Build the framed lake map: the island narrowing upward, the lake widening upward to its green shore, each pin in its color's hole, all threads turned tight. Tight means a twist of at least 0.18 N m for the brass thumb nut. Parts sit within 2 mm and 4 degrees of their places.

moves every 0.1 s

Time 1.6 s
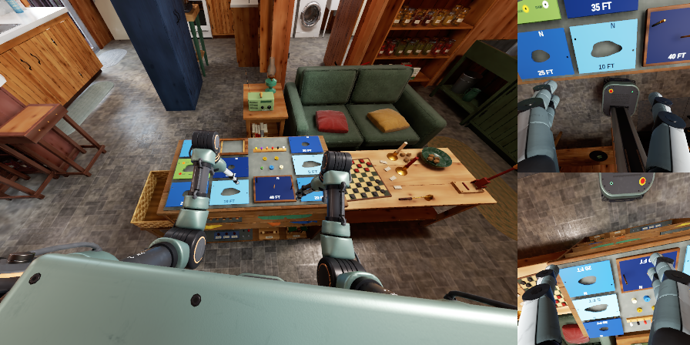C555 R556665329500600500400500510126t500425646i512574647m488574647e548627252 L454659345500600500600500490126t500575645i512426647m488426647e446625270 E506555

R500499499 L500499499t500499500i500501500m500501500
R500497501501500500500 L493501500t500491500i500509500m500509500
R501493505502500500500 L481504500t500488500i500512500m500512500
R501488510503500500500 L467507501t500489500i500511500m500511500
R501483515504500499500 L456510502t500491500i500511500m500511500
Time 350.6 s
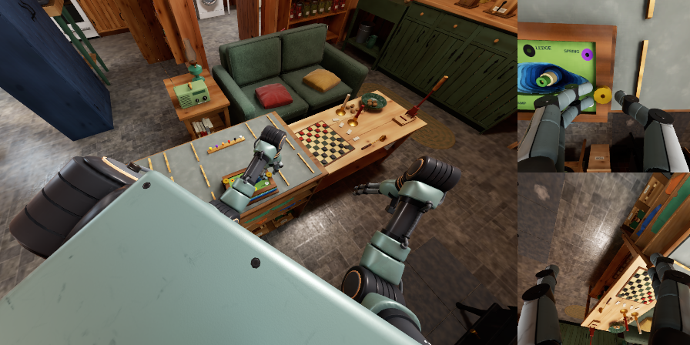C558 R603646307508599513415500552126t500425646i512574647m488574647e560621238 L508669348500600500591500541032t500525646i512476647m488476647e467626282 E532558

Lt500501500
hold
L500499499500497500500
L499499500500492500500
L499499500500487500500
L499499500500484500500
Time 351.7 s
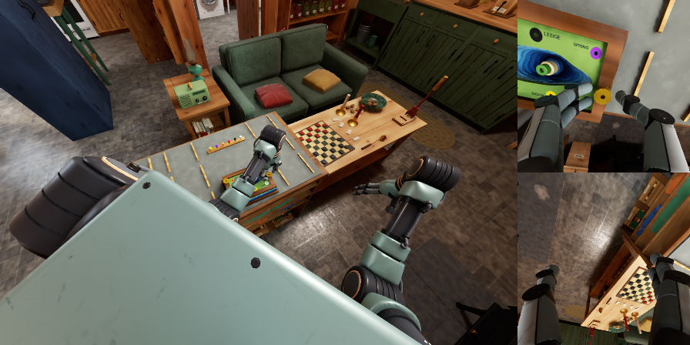C558 R603646307508599513415500552126t500425646i512574647m488574647e560621238 L508669349499600500580501560033t500526646i512476647m488475646e467626282 E532558

L499499500500494500500t500495500i500504500m500504500
Li500505500
Lt500495500i500505500m500504500
Lt500495500i500505500m500504500
Lt500495500i500505500m500504500
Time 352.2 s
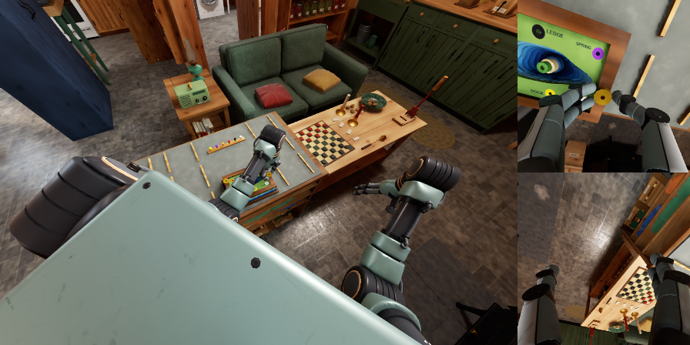C558 R603646307508599513415500552126t500425646i512574647m488574647e560621238 L508669349499600500577501564022t500520646i512482647m488480646e467626282 E532558

Lt500495500i500505500m500504500
Lt500500499i500505500m500504500
Lt500498499i500501500m500501500
Lt500489496i500507498m500507498
Lt500479491i500513494m500513495
L499499499500502500500t500474488i500518492m500518493
L499499499500512500500
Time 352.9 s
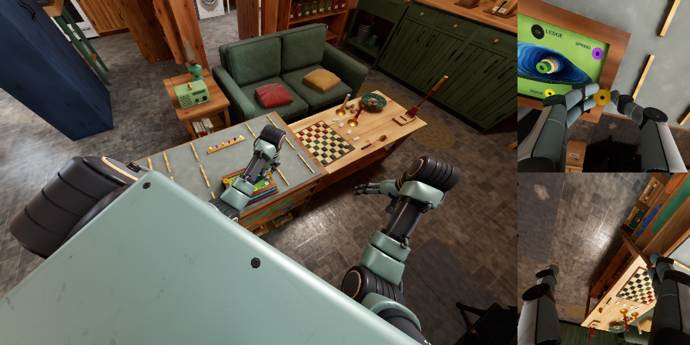C558 R603646307508599513415500552126t500425646i512574647m488574647e560621238 L508669349499600500578501563016t500517645i512486646m488483646e467626282 E532558

L499499498500522500500m500518493
L499499498500518500500
L499499498500508500500
hold
hold
hold
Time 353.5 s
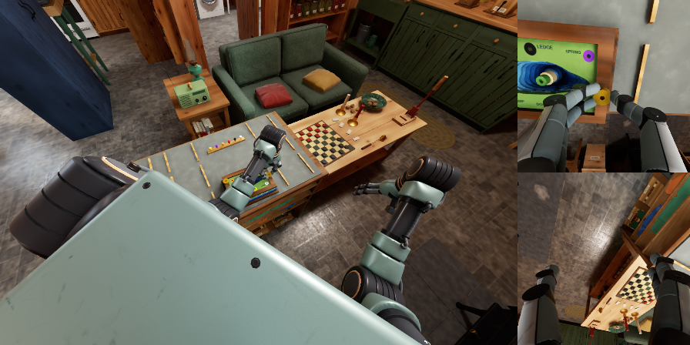C559 R603646307508599513415500552126t500425646i512574647m488574647e560621238 L508669349499600500589501546014t500516645i512487646m488483646e467626282 E532558

L499499498500508500500
L499499498500515500500
L499499498500513500500
hold
hold
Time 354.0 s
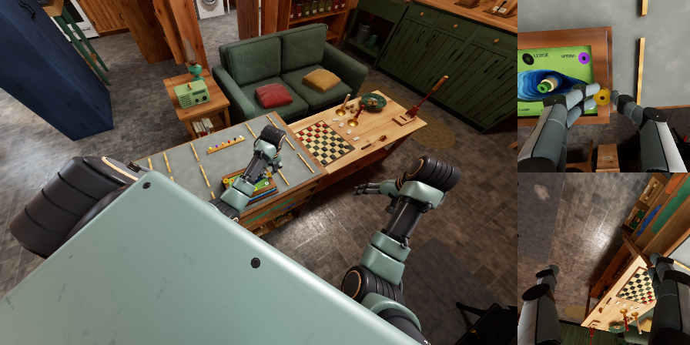C558 R603646307508599513415500552126t500425646i512574647m488574647e560621238 L508669349499600500594501533015t500516645i512487646m488483646e467626282 E532558

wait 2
Lt500488495i500508497m500509497
Lt500501500i500501500m500501500
Lt500501500i500499500m500499500
Lt500502500i500497500m500497500
L499499499t500502500i500496500m500496500
Lt500506500i500491500m500493500
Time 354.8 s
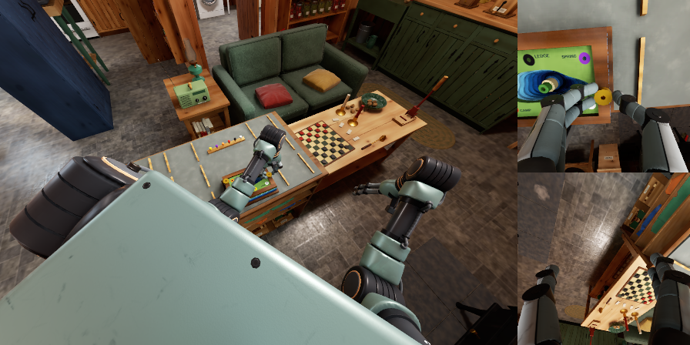C558 R603646307508599513415500552126t500425646i512574647m488574647e560621238 L508669349499600500595501532023t500521646i512483646m488480647e467626282 E532558

Lt500506499i500492500m500495500
Lm500497500
Lt500502500
hold
L500495499
L500487499
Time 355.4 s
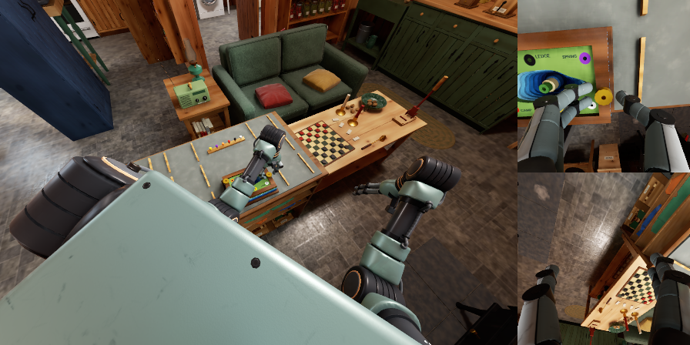C558 R603646307508599513415500552126t500425646i512574647m488574647e560621238 L507668349499600500595501532033t500526646i512476646m488476647e467626282 E532558

L500485499
hold
hold
hold
Li500499500
Lt500507502i500492502m500493502
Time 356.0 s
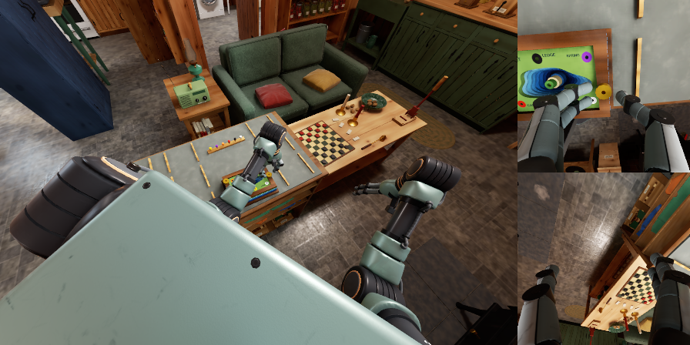C558 R603646307508599513415500552126t500425646i512574647m488574647e560621238 L508665349499600500595501532034t500526646i512476646m488476647e467626283 E532558

Lt500523504i500477504m500477504
Lt500537503i500461503m500465503
Lt500540498i500460499m500458498
Lt500529496i500471496
Lt500516496i500485496m500482496
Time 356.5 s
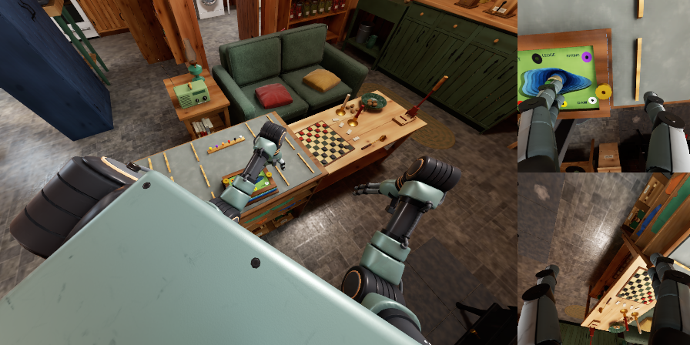C558 R603646307508599513415500552126t500425646i512574647m488574647e560621238 L508665349499600500595501532124t500571647i512430648m488430648e467626283 E532558

hold
Li500497499
L498499500t500496500i500503500m500504500
L489499503t500488500i500512500m500512500
L478500507
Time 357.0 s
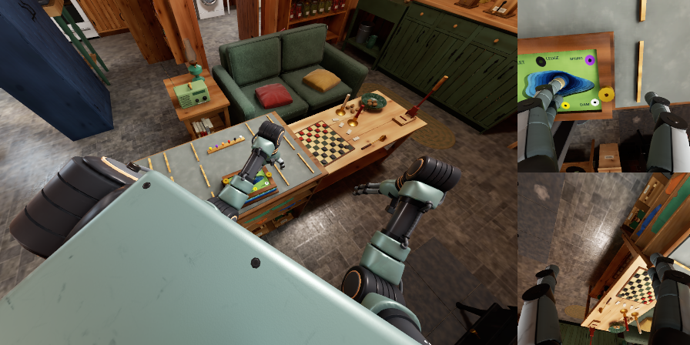C558 R603646307508599513415500552126t500425646i512574647m488574647e559621238 L505665350499600500595501532116t500567646i512435647m488434647e466626284 E532558

L466502511t500490499i500510499m500510499
L457503514t500493499i500510499m500510499
L452503516t500494500i500511500m500511500
L455501515t500495500i500512500m500512500
L464501512t500494500i500512498m500512499
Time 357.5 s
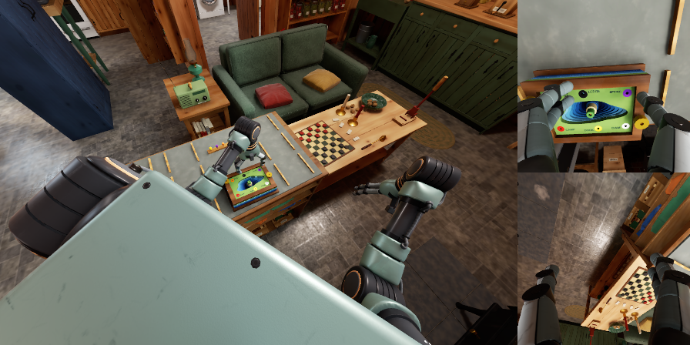C558 R603646307508599513415500552126t500425646i512574647m488574647e560621238 L484666357499600500595501532089t500557646i512451647m488450647e445626290 E532558

L473501508t500493500i500512494m500512495
L486500504t500492500i500513488m500512489
Lt500491499i500513486m500513485
Lt500491496i500511490m500511489
Lt500491492i500510495m500510494
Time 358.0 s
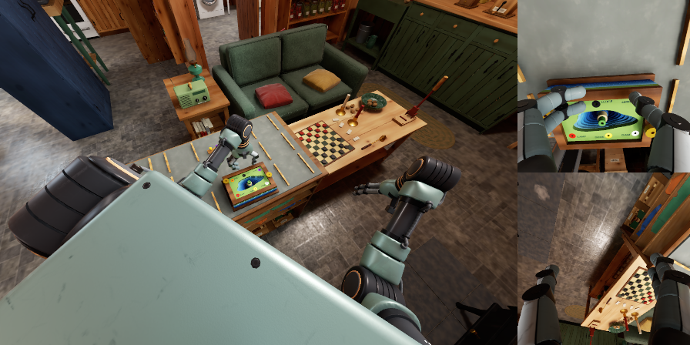C558 R603646307508599513415500552126t500425646i512574647m488574647e560621238 L479667359500600500595501532057t500544644i512470632m488470632e437624293 E532558

Lt500491489i500509498m500510498
Lt500488487i500513499m500512499
Lt500489491i500511500m500512500 B502500496
Lt500491495i500505500m500505500 B508500483
Lt500494499i500504500m500504500 B516499467
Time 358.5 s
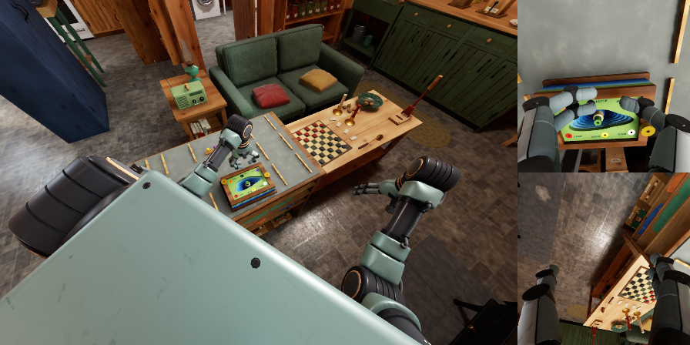C558 R603645308508599513415500552126t500425646i512574647m488574647e560621239 L479666359500600500595500532028t500528629i512483631m488483631e437624293 E532558

L502500500t500495500 B521499459
Lt500492500 B518499465
B510500481
Lt500494500m500501500
Lt500495500
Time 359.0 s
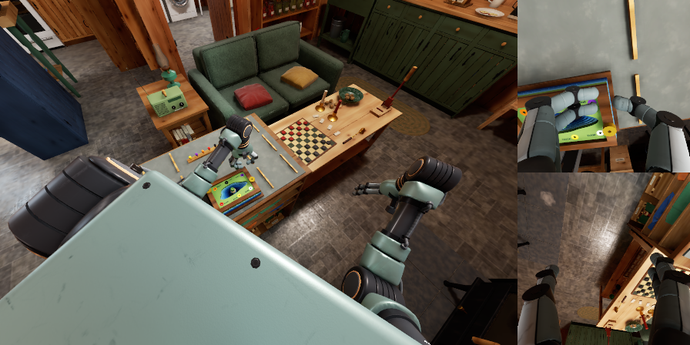C559 R602646306508599513415500552126t500425646i512574647m488574647e559621237 L478667358499600500595501532017t500519630i512485631m488485631e436624292 E532558

Lt500499499i500501499m500501499
Lt500495497i500504498m500505498
Lt500499499i500501499m500501499
Lt500495498i500503499m500504499
Lt500500501i500498501m500498501
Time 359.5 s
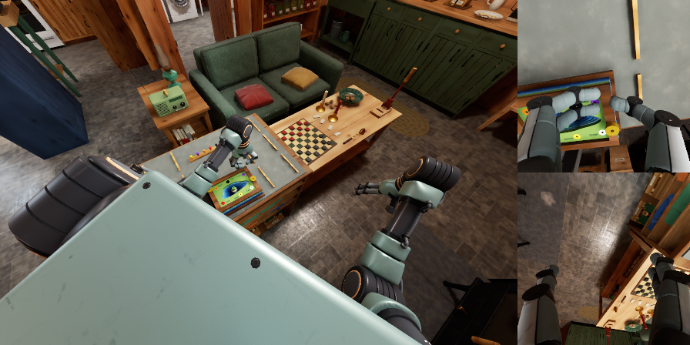C559 R603646307508599513415500552126t500425646i512574647m488574647e560621237 L479667359499600500595501532010t500515628i512488629m488488629e437624293 E532558

hold
Lt500501502m500497501
Lt500501501
L495500502
L484500505
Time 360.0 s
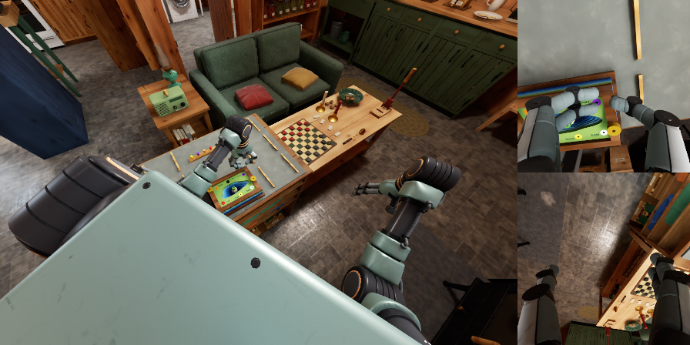C558 R603646307508599513415500552126t500425646i512574647m488574647e560621238 L477667359499600500595501532013t500516629i512486630m488485630e436624293 E532558

L470501509500503500500
L458501512500509500500
L450502514500517500500
L448502516500524499500
L449502516500529499500
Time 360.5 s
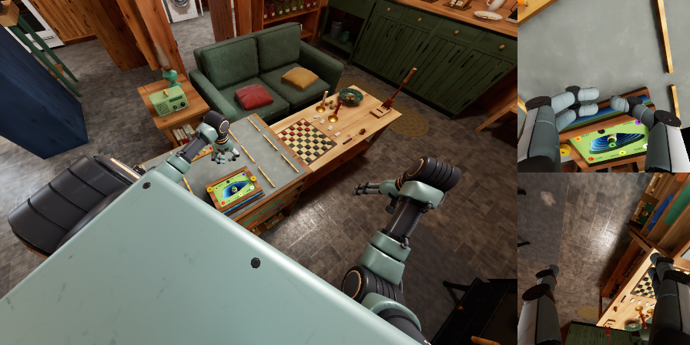C558 R603646307508599513415500552126t500425646i512574647m488574647e560621238 L455668366500600500600500507013t500516629i512486630m488485630e417615298 E532558

L448502516501531500500
L448502515501531500500
L449502515500530500500
L449502516500530500500
L449503516500531500500
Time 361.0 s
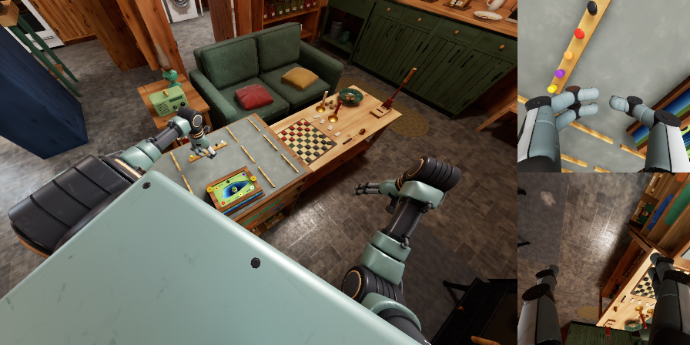C558 R603646307508599513415500552126t500425646i512574647m488574647e560621238 L429670375500600500589500454013t500516629i512486630m488485630e400601301 E532558

L451505515500531500500
L457508512500531500500
L463511510501528500500
L472512508501522500500
L481512505501514500500
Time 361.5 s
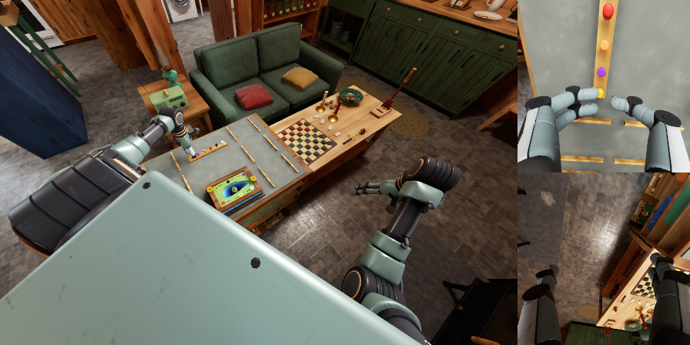C558 R603646307508599513415500552126t500425646i512574647m488574647e560621238 L409676381501600500559499420013t500516629i512486630m488485630e398596304 E532558

L491511502500507500500
L497508500
L500503499
hold
hold
hold
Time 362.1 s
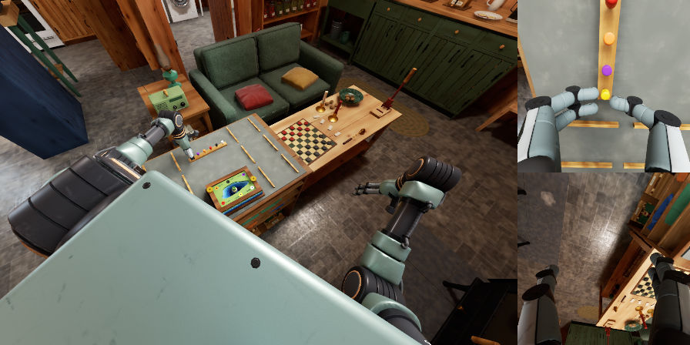C559 R603646307508599513415500552126t500425646i512574647m488574647e560621238 L408679381501600500557499418013t500516629i512486630m488485630e400598305 E532558

hold
hold
hold
L501498498
hold
L501498498
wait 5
L501501498
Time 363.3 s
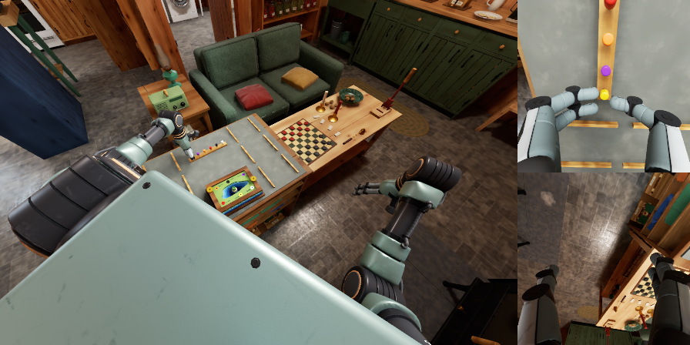C558 R603646307508599513415500552126t500425646i512574647m488574647e560621238 L408679381501600500557499418013t500516629i512486630m488485630e400598305 E532558

L501504497
L501507497
L501508497
L501507498
L500504499
